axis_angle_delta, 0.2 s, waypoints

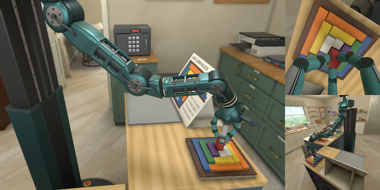R 673 -25 102, -1 -1 -100, -97 -23 1, 21, tips 0 -15 152, 18 10 153, -18 10 153. Base. Camera 476 -660 589, -16 87 -46, 98 18 0

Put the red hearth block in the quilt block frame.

position: 0.0 0.0 -1.2; rotation: -0.04 1.00 0.05 1.2; gripper: 0.6; thumb: 0.0 0.2 -0.1; index: -0.8 -0.2 -0.3; middle: 0.8 -0.2 -0.3
base: 0.0 0.0 0.0
